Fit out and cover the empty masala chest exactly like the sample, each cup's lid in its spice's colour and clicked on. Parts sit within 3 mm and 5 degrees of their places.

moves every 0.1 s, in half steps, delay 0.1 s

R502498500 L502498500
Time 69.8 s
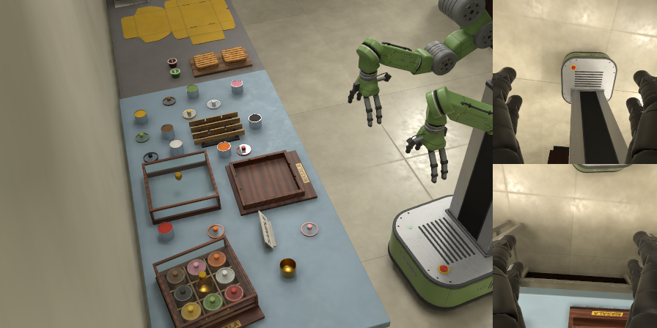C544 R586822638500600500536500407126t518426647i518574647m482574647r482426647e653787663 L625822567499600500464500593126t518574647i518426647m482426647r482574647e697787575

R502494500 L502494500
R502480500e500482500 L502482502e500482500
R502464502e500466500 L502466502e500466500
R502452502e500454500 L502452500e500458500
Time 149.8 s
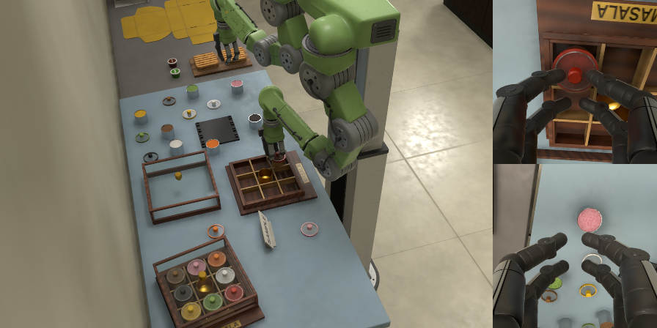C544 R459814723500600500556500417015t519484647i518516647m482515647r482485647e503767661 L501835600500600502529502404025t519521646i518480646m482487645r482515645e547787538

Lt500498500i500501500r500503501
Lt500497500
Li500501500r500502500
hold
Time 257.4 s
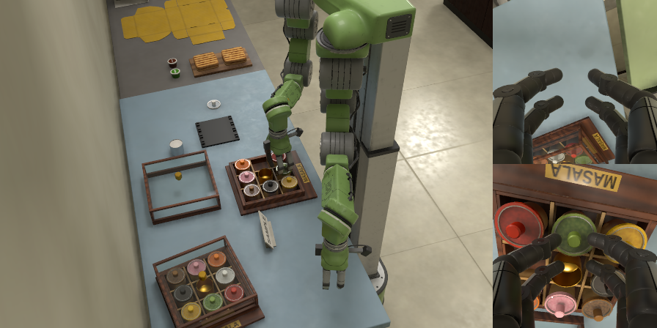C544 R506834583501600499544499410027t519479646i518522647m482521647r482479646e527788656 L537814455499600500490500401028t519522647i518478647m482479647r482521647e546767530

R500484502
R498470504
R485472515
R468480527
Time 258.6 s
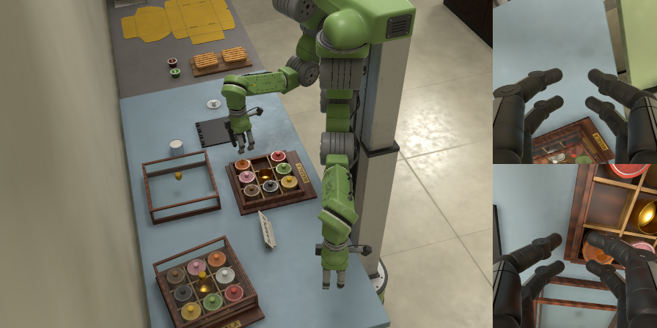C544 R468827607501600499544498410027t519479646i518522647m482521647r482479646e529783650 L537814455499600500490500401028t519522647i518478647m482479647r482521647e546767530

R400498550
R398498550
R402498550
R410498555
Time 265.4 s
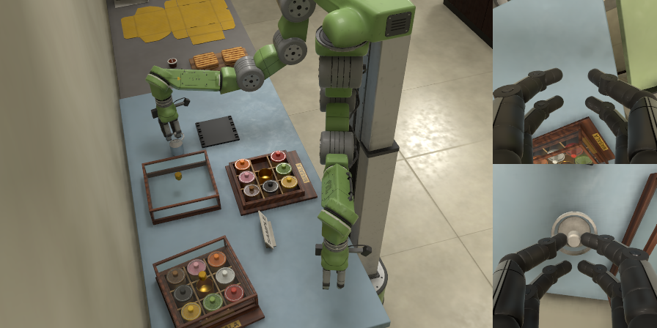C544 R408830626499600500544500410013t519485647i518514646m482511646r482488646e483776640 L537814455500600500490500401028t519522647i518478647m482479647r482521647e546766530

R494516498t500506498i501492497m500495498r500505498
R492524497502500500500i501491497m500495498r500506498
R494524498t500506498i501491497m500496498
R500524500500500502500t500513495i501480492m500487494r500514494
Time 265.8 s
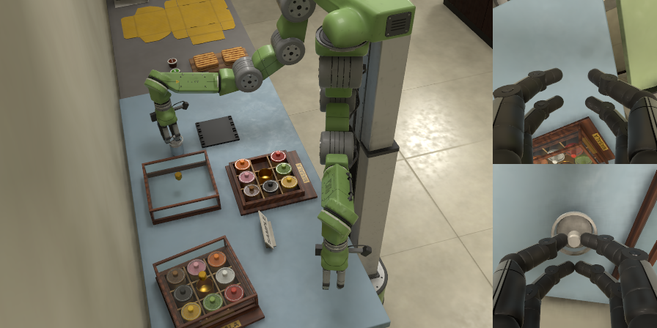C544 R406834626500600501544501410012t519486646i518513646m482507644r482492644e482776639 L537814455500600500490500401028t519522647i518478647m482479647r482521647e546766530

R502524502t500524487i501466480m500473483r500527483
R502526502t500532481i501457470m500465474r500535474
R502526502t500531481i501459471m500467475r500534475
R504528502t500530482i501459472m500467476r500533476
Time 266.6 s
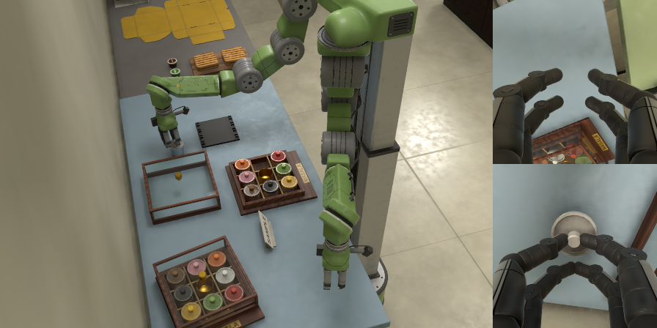C544 R406838626499600501544501410008t519487645i518512645m482504643r482495643e481777639 L537814455499600500490500401028t519522647i518478647m482479647r482521647e546766530

R502476502
R504472502
R506482502
hold
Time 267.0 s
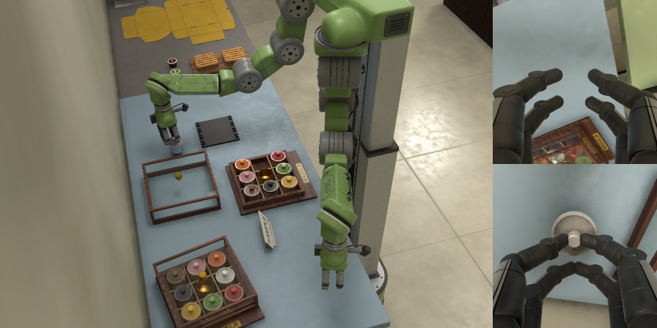C544 R406835626499600501544501410008t519487645i518512645m482504643r482495643e482777639 L536814455500600500490500401028t519522647i518478647m482479647r482521647e546766530

hold
hold
hold
hold
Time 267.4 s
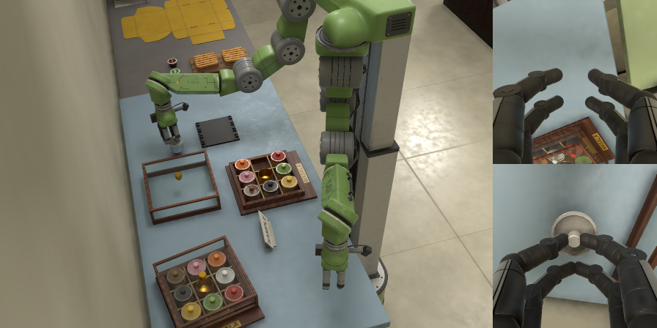C544 R406834626499600501544501410008t519487645i518512645m482504643r482495643e482777639 L537814455500600500490500401028t519522647i518478647m482479647r482521647e546766530

R502498504
R502498504
hold
hold
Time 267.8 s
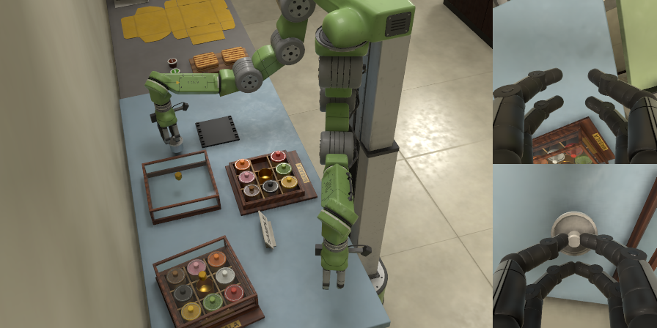C544 R406834626499600501544501410008t519487645i518512645m482504643r482495643e482777639 L537814455499600500490500401028t519522647i518478647m482479647r482521647e546766530

hold
R506476500500498500500
R514450497500496500500
R535434487500488500500
R557432480500478498500
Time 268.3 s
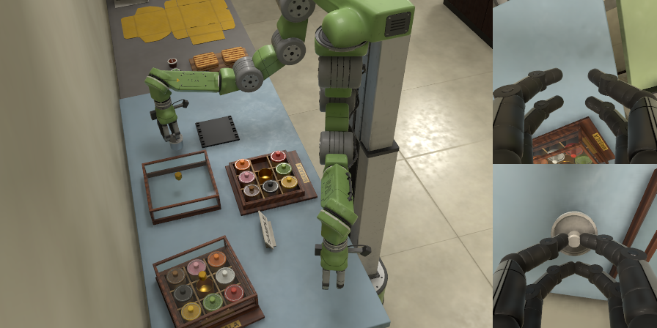C544 R407829626499600501545501411008t519487645i518512645m482504643r482495643e483776639 L536814455500600500490500401028t519522647i518478647m482479647r482521647e546766530

R576442472500470498500
R588456465500464498500
R594470465500462498500
R596480464500462498500
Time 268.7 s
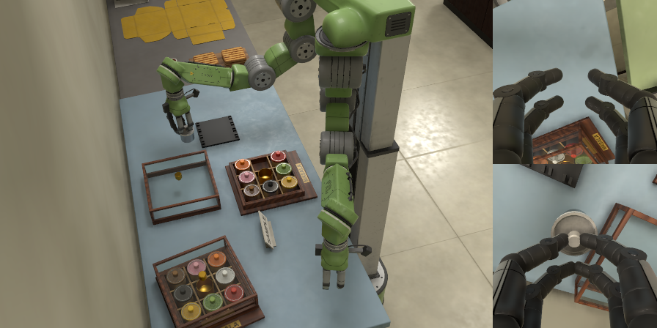C544 R424816618498600500566502425008t519487645i518512645m482504643r482495643e499775639 L537814455500600500490500401028t519522647i518478647m482479647r482521647e546766530

R598488464500462496500
R597492462500460496500
R597496462500460496500
R598500464500460498500
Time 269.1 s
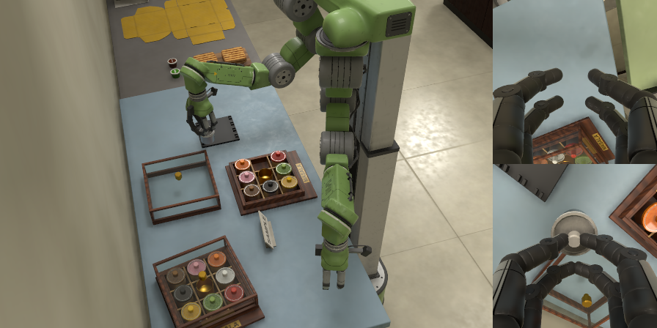C544 R442814611498600500583501444008t519487645i518512645m482504643r482495643e510774641 L537814455500600500490500401028t519522647i518478647m482479647r482521647e546766530

R600500464500460498500
R601500462500460496500
R599502462500462496500
R598504464500462498500
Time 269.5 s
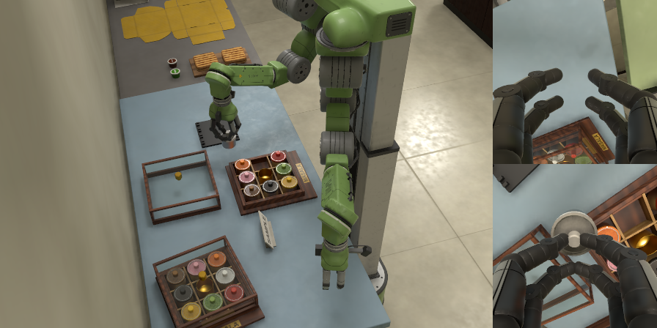C544 R463814602499600500595501470008t519487645i518512645m482504643r482495643e523774646 L537814455500600500490500401028t519522647i518478647m482479647r482521647e546766530

R596506464500462498500
R590508467500464496500t499530482i500457469
R570510476500472496500
R547512484498480498500
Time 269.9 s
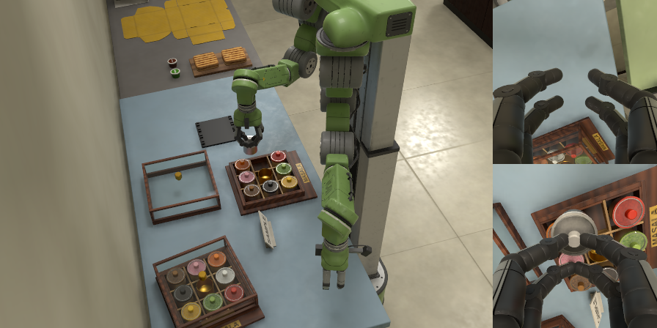C544 R485815593499600501600501500008t518487645i518512645m482504643r482495643e529775653 L537814455500600500490500401028t519522647i518478647m482479647r482521647e546766530

R525508492498490498500
hold
hold
hold
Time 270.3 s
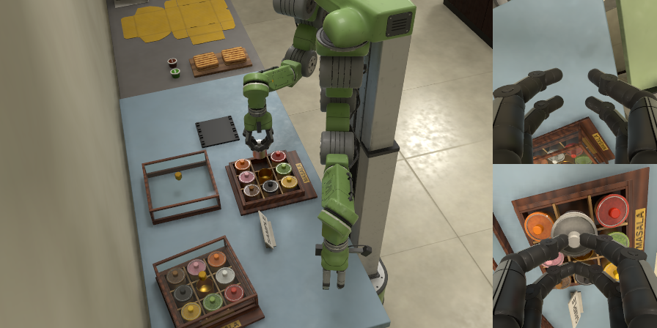C544 R490817592500600500600500506008t518487645i518512645m482504643r482495643e529776654 L537814455500600500490500401028t519522647i518478647m482479647r482521647e546766530

R500518504500500498500
R500538506
R500550506
R502554504
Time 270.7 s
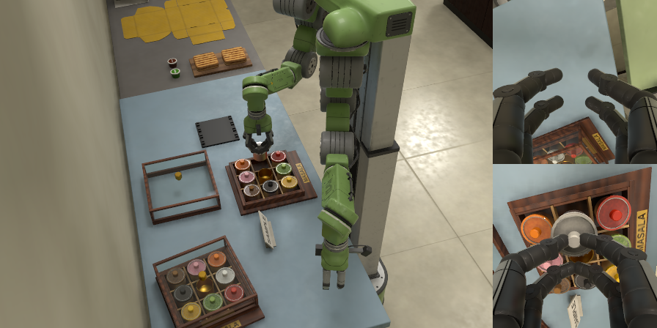C544 R490821592501600500600499506008t518487645i518512645m482504643r482495643e529778655 L537814455499600500490500401028t519522647i518478647m482479647r482521647e546766530

R502550504
R500540502
R500528502
R500520502t501524488i500465479m500473482r500527482
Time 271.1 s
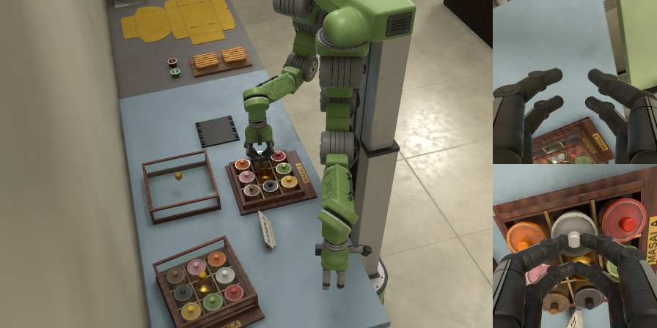C544 R490832592501600501600499506008t518487645i518512645m482504643r482495643e530783656 L537814455500600500490500401028t519522647i518478647m482479647r482521647e546766530

R502512502t500508497i500487495m500490495r500510495
R502506502t500499500i500500501m500500501r500500501
Ri500501500m500501500r500499500
Rt500499500i500501500m500501500r500499500
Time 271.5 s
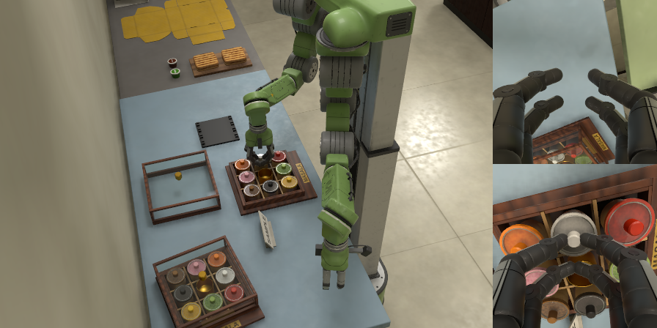C544 R490835592501600500600499506011t518486646i518513646m482505644r482494644e530784657 L537814455499600500490500401028t519522647i518478647m482479647r482521647e546766530

Rt500499499i500502499m500502499r500499499
R500498502t500495500i500506500m500507500r500493500
Rt500492500i500508500m500511501r500490501
R500496502m500511503r500489502
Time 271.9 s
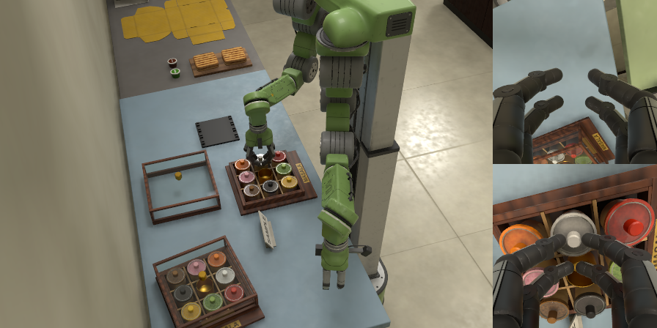C544 R490835592501600500600499506022t518480646i518518646m482512644r482487644e530784657 L537814455500600500490500401028t519522647i518478647m482479647r482521647e546766530

Rt500498500m500509502r500492502
Rt500501501i500501501m500505502
R500498502m500503501r500497501
hold
R500496502t500497500i500503500m500504500r500496500
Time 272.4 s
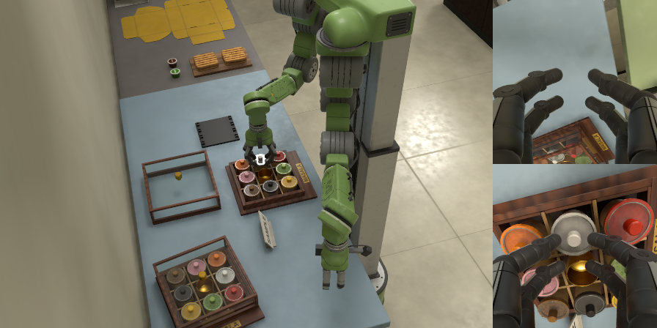C544 R490834592501600500600499506028t518478647i518522647m482520646r482480646e530783656 L537814455499600500490500401028t519522647i518478647m482479647r482521647e546766530

R500484502t500496500i500504500m500505500r500495500
R498470502t500496500
R482466495
R461466489
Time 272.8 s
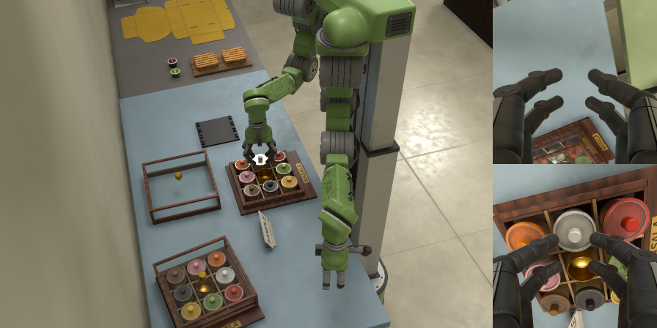C544 R489831592501600500600499506034t518475647i518525647m482525647r482475646e530782656 L537814455500600500490500401028t519522647i518478647m482479647r482521647e546766530

R436472479
R418478472
R407484471
R405488471
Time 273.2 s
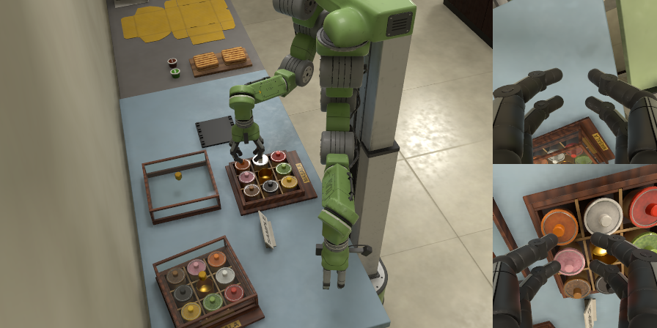C544 R476825588501600500600499506036t518474647i518526647m482526647r482474646e523780646 L537814455499600500490500401028t519522647i518478647m482479647r482521647e546766530

R405490471
R405492471
R405494471
R407494471498500504500
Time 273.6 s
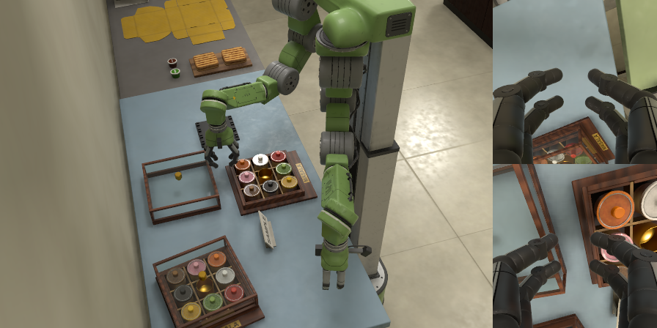C544 R455823581502600501600498506036t518474647i518526647m482526647r482474646e509778633 L537814455500600500490500401028t519522647i518478647m482479647r482521647e546766530

R407496469
R407496471
R416496474
R428498476
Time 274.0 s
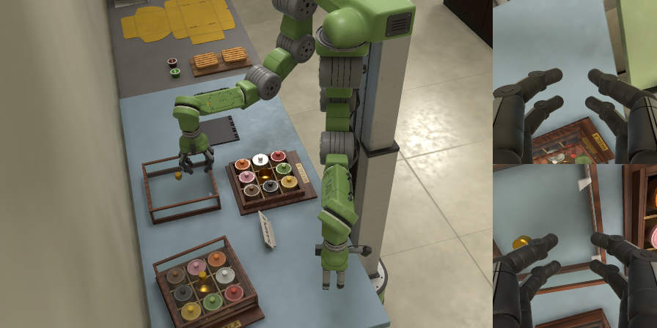C544 R435822575501600501600499506036t518474647i518526647m482526647r482474646e493773622 L537814455500600500490500401028t519522647i518478647m482479647r482521647e546766530

R438498481
R451498484
R473498492
R492498499
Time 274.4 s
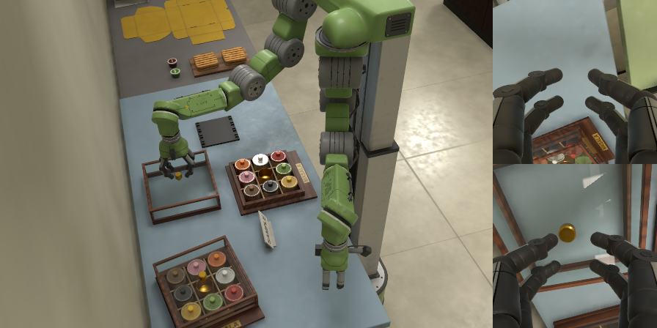C544 R420822570501600501600499506036t518474647i518526647m482526647r482474646e482767615 L537814455500600500490500401028t519522647i518478647m482479647r482521647e546766530

hold
hold
hold
hold
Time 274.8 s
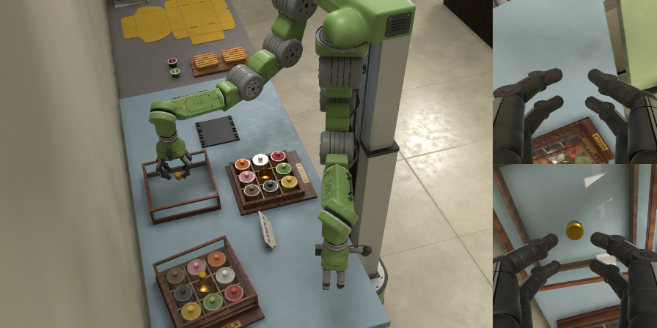C544 R419822569500600500600500506036t518474647i518526647m482526647r482474646e481767615 L537814455499600500490500401028t519522647i518478647m482479647r482521647e546766530

R502520502
R502538502
R502540502
R502534502
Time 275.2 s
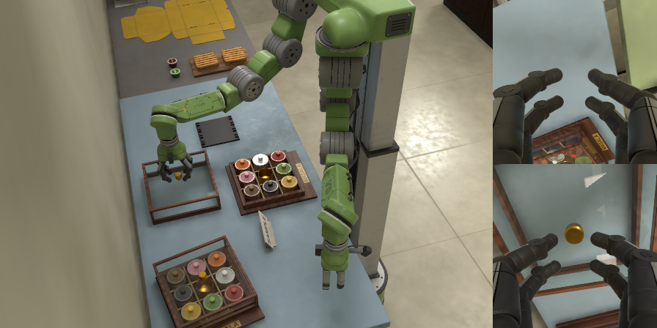C544 R419826569500600500600500506036t518474647i518526647m482526647r482474646e481768615 L537814455500600500490500401028t519522647i518478647m482479647r482521647e546766530

R502520504
R502506504
hold
Rt500503500i500497500m500497500r500502500
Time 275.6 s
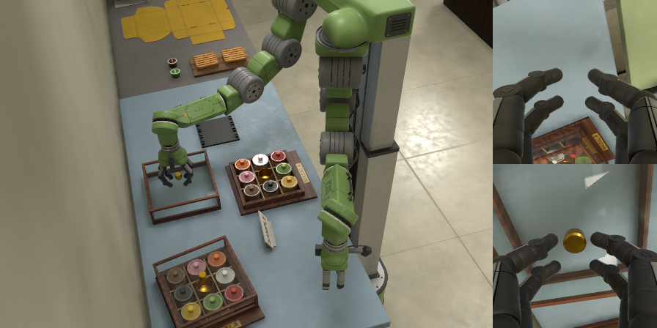C544 R419831569500600500600500506036t518474647i518526647m482526647r482474646e481770615 L537814455500600500490500401028t519522647i518478647m482479647r482521647e546766530

Rt500509500i500491500m500492500r500508500
Rt500512500i500487500m500488500r500511500
Rt500512500i500488500m500488500r500512500
Rt500501500i500497500m500495500r500505500
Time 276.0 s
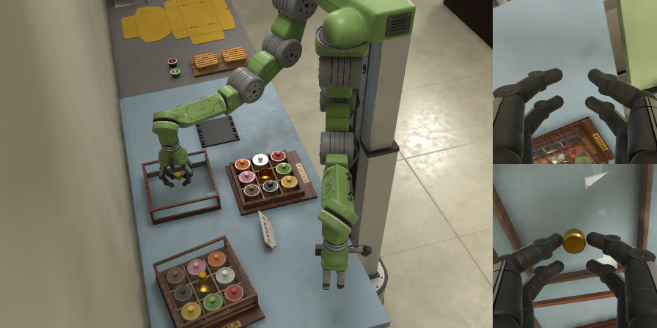C544 R419831569500600500600500506020t518482647i518518648m482517647r482482647e481770615 L537814455500600500490500401028t519522647i518478647m482479647r482521647e546766530

Rt500499499i500499499m500496500r500505500
Rt500510496i500486495m500491497r500508497
Rt500523490i500470486m500475487r500524488
Rt500534482i500457473m500463475r500536476
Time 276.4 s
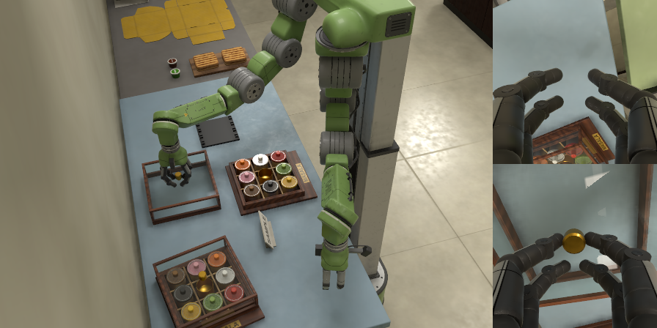C544 R419831569500600500600500506019t518482647i518517647m482509645r482491645e481770615 L537814455500600500490500401028t519522647i518478647m482479647r482521647e546766530

Rt500536479i500453468m500466474r500534475
Rt500534481i500455470m500469477r500531478
Rt500532482i500456472m500470479r500530480
Rt500531483i500457473m500471480r500529481
Rm500472481r500528482
Rt500530484i500458474r500527482
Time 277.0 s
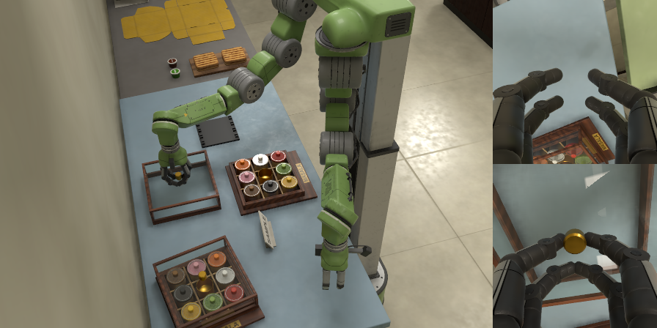C544 R419831569500600500600500506017t518484647i518517647m482504643r482495643e481770615 L537814455500600500490500401028t519522647i518478647m482479647r482521647e546766530

R502492502i500459475m500473482
R504470504500502500500
R510442503498506500500
R529418506498518500500r500526483
R551404510500532500500
